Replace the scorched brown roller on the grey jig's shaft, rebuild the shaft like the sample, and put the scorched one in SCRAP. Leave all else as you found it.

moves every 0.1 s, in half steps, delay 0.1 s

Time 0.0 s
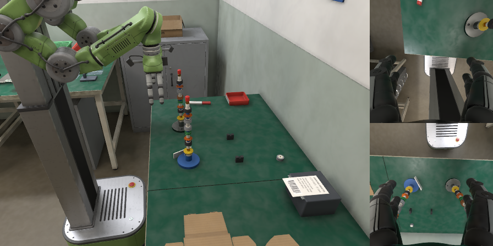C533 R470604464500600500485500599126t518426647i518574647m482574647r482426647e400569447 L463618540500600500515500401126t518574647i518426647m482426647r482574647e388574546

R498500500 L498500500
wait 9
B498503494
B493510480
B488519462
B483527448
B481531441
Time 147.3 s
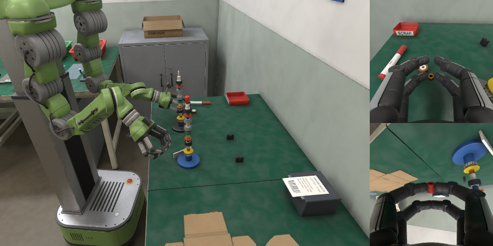C533 R480638417568567471539500592007t518489630i518512630m482505629r482495630e377637460 L499653527592538505506500400007t518512647i518488646m482487647r482513647e377638566

Ri503474479 L497394488500506500500m500503499e519500488
Ri503474478 L496394486500508500500
Ri503474478 L496394486500508500500
Ri503474479 L496394485500510500500r500497499
Ri503474479 L494396481499510498500
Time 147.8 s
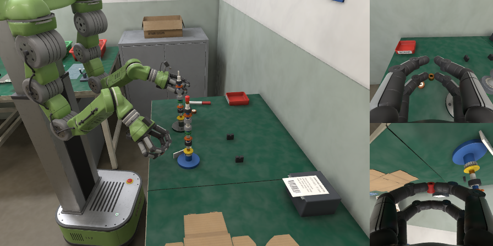C533 R480638416568567471539500592007t518489630i518512630m482505629r482495630e378638460 L498628524593538500500500400007t518512647i518488646m482488647r482513647e382637563

Ri503474478 L495396478499510498500
Ri503474478 L493396475500512500500m500503499
Ri503474479 L493398468500512500500
Ri503474479 L491404458500510500500r500496499
Ri503474478 L489416448500508500500
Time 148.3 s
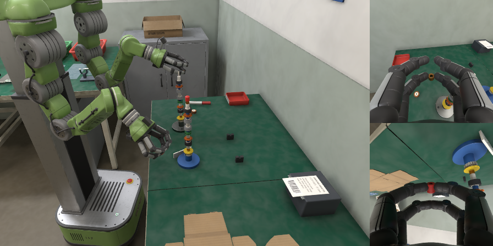C533 R480638417568567471539500592007t518489630i518512630m482505629r482495630e378638460 L496597516592537489488500401007t518512647i518488646m482488647r482513647e395631554

Ri503474478 L485432439500508500500
Ri503474479 L484458444m500503498
Ri503474479 L487486455r500496498
Ri503474478 L491500473500502500500
Ri503474478
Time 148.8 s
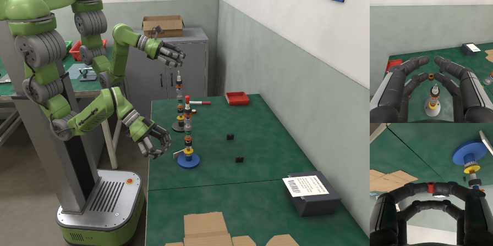C533 R480638416568567471539500592007t518489630i518512630m482505629r482495630e378638460 L493586501591538486484500401007t518512647i518488646m482487646r482512647e404624543

Ri503474479
Ri503474479 Lm500504499
Ri503474478 Lr500496499
Ri503474478
Ri503474479 L494504496
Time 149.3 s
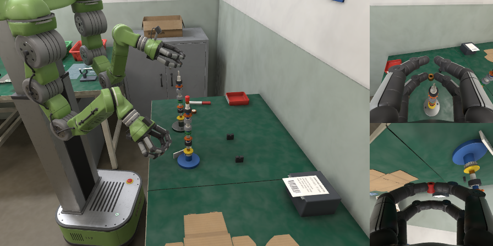C533 R480638416568567471539500592007t518489630i518512630m482505629r482495630e378638460 L493586501591538485484500401007t518512647i518488646m482487646r482512647e404624543

Ri503474479 L492512491m500504499
Ri503474478 L492516491
Ri503474478 L494516496
Ri503474479 L496516500
Ri503474479 L496516502m500505499
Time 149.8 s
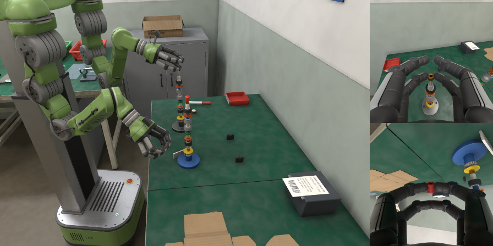C533 R480638416568567471539500592007t518489630i518512630m482505629r482495630e378638460 L492590499591538485484500401007t518512647i518488646m482487647r482512647e402626544

Ri503474478 L498520501
Ri503474478 L500526500
Ri503474479 L498524501
Ri503474479 L499516503t500501499i500499500
Ri503474478 L499508503t500505499i500495500m500499498r500501498
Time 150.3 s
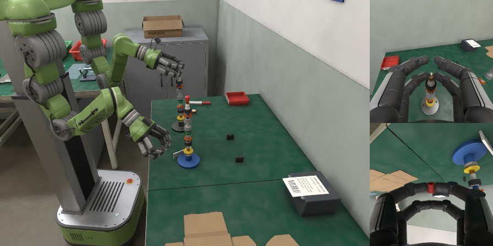C533 R480638416568567471539500592007t518489630i518512630m482505629r482495630e378638460 L492596499591538485483500401007t518512647i518488646m482488647r482513647e399628547

Ri503474478 Lt500505500m500498498
Ri503474479 Lm500497499r500502499
Ri503474479 L496500502m500497500r500502500
Ri503474478 Lm500497501r500503501
Ri503474478 L498500501
Ri503474479
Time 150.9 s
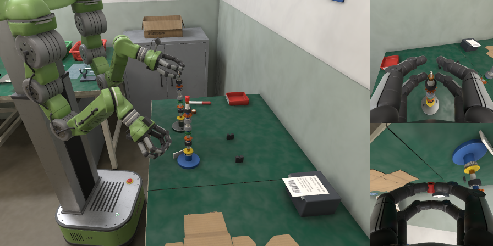C533 R480638416568567471539500592007t518489630i518512630m482505629r482495630e378638460 L492597499591538485483500401017t518517647i518484646m482484646r482516646e399629547

Ri503474479
Ri503474478 L496498502t500501500i500498500m500499500r500502500
R498492512499500498500i503474478 L484496503t500503500i500497500m500497500r500503500
R500482526498498496500i503474479 L467494505t500501500i500499500m500499500r500501500
R500468550499494492500i503474479 L454494509499500503500t500506500i500494500m500494500r500506500
R500454572499492487500i503474478 L445496513500500504500t500509500i500491500m500491500r500509500
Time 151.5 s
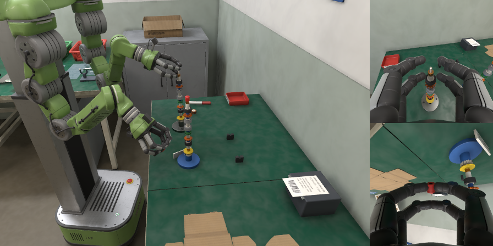C533 R481637419569566471539500592007t518489630i518512630m482505629r482495630e377637460 L489596500591538485483501401021t518518647i518482646m482482646r482518646e397629549

R503448584497490484500i503474478e472494501 L456516525501502508500
R504446585496488480500i503474479 L477542538503502512500t500504500e472508536
R502446586497486477500i503474479e468496496 L499564548503502516500e473514533
R502448586498486475500i503474479 L515578555504502520500
R504446585497484473500i503474478 L525578554504502524500
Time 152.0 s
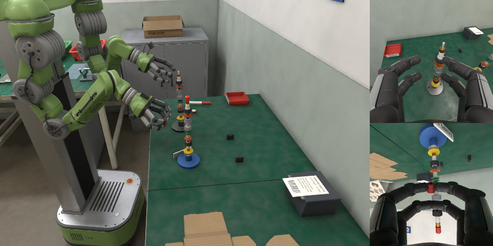C533 R482621443583551477529497596007t518489630i518512630m482505629r482495630e371637460 L481607509586548484481500402039t518527647i518473646m482473646r482527646e390631557

R503448584495484474500i503474478 L531580552505502526500
R501448584495484474500i503474479 L540580548507504525500
R501448584495484474500i503474479 L548580545507504525500
R503448584495484474500i503474479 L552578541505502526500
R503448584496484476500i503474479 L556578539504502524500
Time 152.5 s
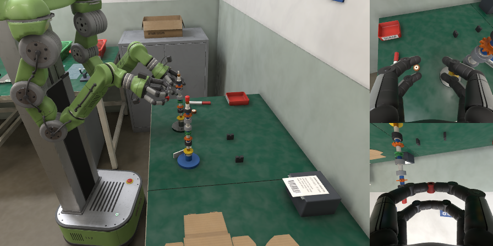C533 R483606466595529487515496599007t518489630i518512630m482505629r482495630e367637456 L492629522572568484478500402039t518527647i518473646m482473646r482527646e389632558

R504448585497484477500i503474479 L560576538505502522500
R502448586498486479500i503474479 L563574534504502520500
R504448585498488479500i503474479 L556568528504502514500
R508450586497488482500i503474479 L544556522501502508500
R516458574497492488500i503474479 L528544514502500504500
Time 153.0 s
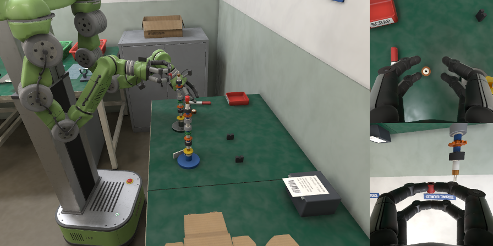C533 R486592489600510498502498600007t518489630i518512630m482505629r482495630e375638457 L508650531558580485476500403039t518527647i518473646m482473646r482527646e402632555

R523472558499496494500i503474479 L517534508
R528490536i503474479 L506520504
R530502513i503474479
R520506500i503474479 L497500499500500500500
Ri503474479
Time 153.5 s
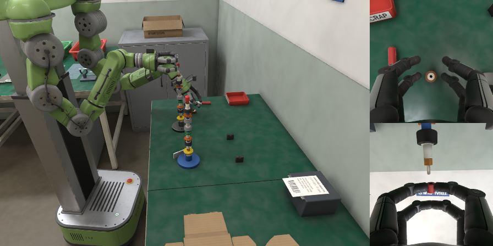C533 R493588500600506500500499600007t518489630i518512630m482505629r482495630e386637465 L511656533557581486476500403039t518527647i518473646m482473646r482527646e405633555

Ri503474479
Ri503474479
Ri503474479
R497502499499500498500i503474479
R497506499500500496500i503474479 L499498498
R498508496499500494500i503474479
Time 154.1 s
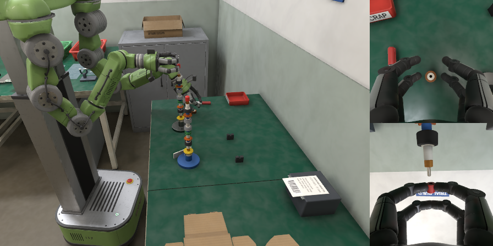C533 R493589500600505501499499600007t518489630i518512630m482505629r482495630e386637465 L511656532557581486476500403039t518527647i518473646m482473646r482527646e405633555

R498510496499500492500i503474479
R497512499499500494500i503474479
R497510499i503474479
R497510499i503474479
R498510501i503474479
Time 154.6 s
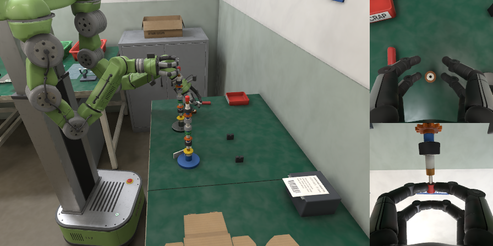C533 R493591499600500501499500600007t518489630i518512630m482505629r482495630e382639462 L511656532557581486476500403039t518527647i518473646m482473646r482527646e405633555

R498510501i503474479
R497510499i503474479
R497508499i503474479
Ri503474479
Ri503474479
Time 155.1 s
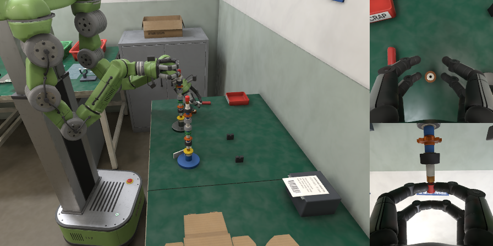C533 R493594499600500501499500600007t518489630i518512630m482505629r482495630e381639461 L511656532557581486476500403039t518527647i518473646m482473646r482527646e405633555

Ri503474479
Ri503474479
R498502501i503474479
R496504502i503474479
R496508502i503474479
R497512499i503474479
R500516500i503474479
R500518500i503474479
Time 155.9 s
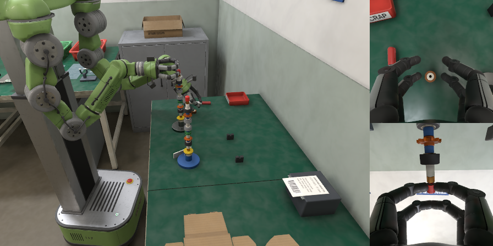C533 R493594500600500501499499600007t518489630i518512630m482505629r482495630e381639461 L511656532557581486476500403039t518527647i518473646m482473646r482527646e405633555

R500518500i503474479
Ri503474479
R500514500i503474479
R500504500i503474479
R502496499i503474479
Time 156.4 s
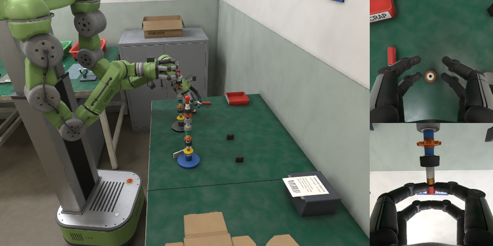C533 R493595500600500501499500600007t518489630i518512630m482505629r482495630e380639461 L511656532557581486476500403039t518527647i518473646m482473646r482527646e405633555

R500490500i503474479
R498486501i503474479
Ri503474479
Ri503474479
Ri503474479
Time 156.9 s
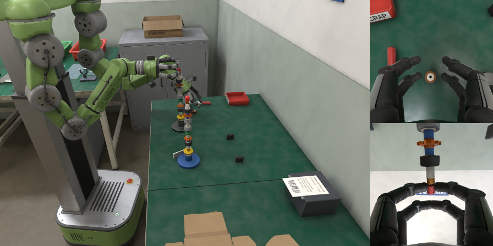C533 R493593500600501501499500600007t518489630i518512630m482505629r482495630e382639462 L511656532557581486476500403039t518527647i518473646m482473646r482527646e405633555

Ri503474479
R499498498i503474479
R499502498i503474479 L498504501
R497506499i503474479 L496514502
R496508500t500508496i502485491m500487492r500513492 L496524502
Rt499500500i500499500m500499500r500501500 L496526502
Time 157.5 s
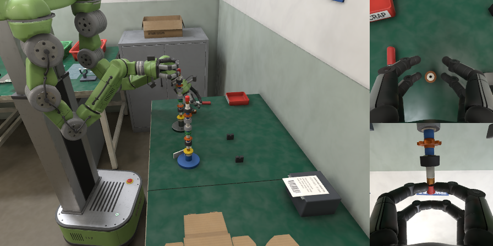C533 R493594499600501501499500600007t518489630i518512630m482505629r482495630e381639461 L511657532557581486476500403039t518527647i518473646m482473646r482527646e404633555

Rt500499500i500501500m500501500r500499500 L496522502t500495500i500504500m500504500r500496500
Rt500498500i500502500 L497516499
R489500500t500498499i500502499m500501499r500499499 L497510499t500495500i500504500m500504500r500496500
R474500500t500497499i500502499m500502499r500498499 Lt500496500i500504500m500504500r500496500
R464500492t500493500i500508500m500511500r500489500 Lt500497500i500504500m500504500r500496500
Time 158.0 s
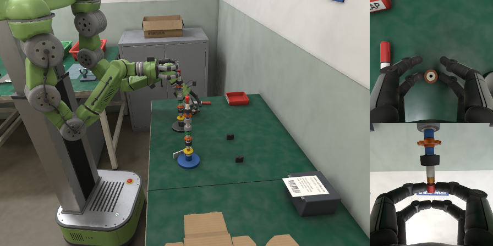C533 R492595500600500501499500600011t518486631i518514631m482507630r482493630e380639461 L511663533557581486476500403030t518522647i518476646m482476646r482524646e403634555

R461504480501500502500t500491501i500509501m500514501r500486501 Li500501500m500501500r500499500
R470508461501502508500t500495500i500506500 L500490500t500495498i500506498m500506498r500494498
R489514439500504515500 L500472500i500506498m500506498
R504518422499506524500m500503500 L511456504t500496499m500506499r500494499
R506518417499508529500 L528448514500498500500r500495499
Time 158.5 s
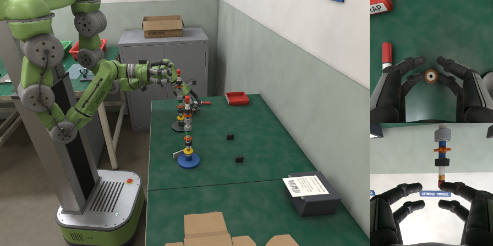C533 R485596494600505500500499600028t518478631i518522631m482520631r482480631e373639455 L511662533557581486476500403020t518517646i518481645m482479646r482520646e403634555

R506520417500508530500 L551450528500494500500i500501500m500505499
R508520416501508528500 L573462538500490500500t500504501i500496502m500501500r500499500
R508518427499508524500 L586474544500486500500i500496502m500501501r500499501
R503512446500506515500 L590482546500482500500t500504501m500502501
R500506470 L588484547501480497500r500497500
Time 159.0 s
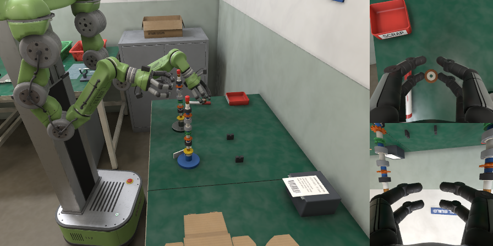C533 R487603469595531494507500600028t518478630i518522630m482522631r482478631e374636458 L527650540558581489483499402020t518517646i518482646m482479647r482521647e420628555

R499502487499502503500 L587486545501480497500
L587486545500480500500m500503499
R498498501500500500500 L590484546500478500500
L590486546501480497500m500504498r500497499
L590488546501482497500r500496499
